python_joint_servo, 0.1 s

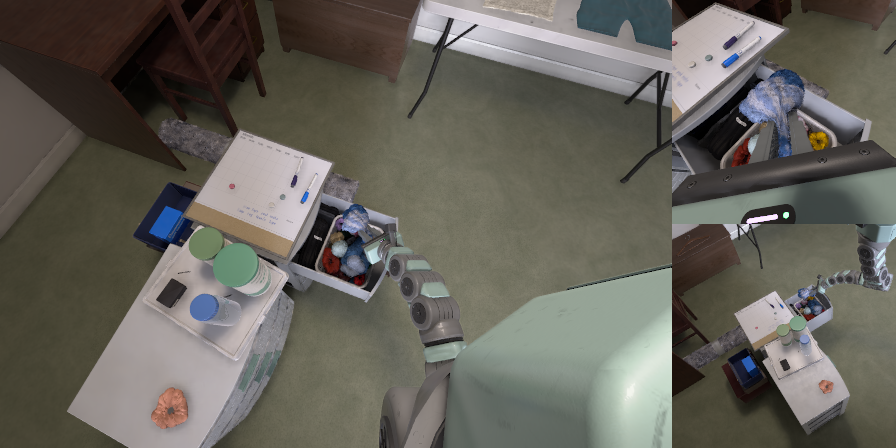R joints 78 -7 19 27 59 -13 148, 222 -398 261, 50 -54 -68, -74 -68 0, 16. Torso joints 356. Base. Camera 233 -54 1173, 9 -35 -93, -97 -24 0
arm.servo_j([1.358, -0.118, 0.331, 0.465, 1.024, -0.234, 2.582])
arm.gripper.move(0.016)
torso.move(0.356)
base.move(0.000, 0.000, 0.000)

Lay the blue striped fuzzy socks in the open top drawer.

arm.servo_j([1.344, -0.116, 0.323, 0.461, 1.015, -0.232, 2.576])
arm.gripper.move(0.009)
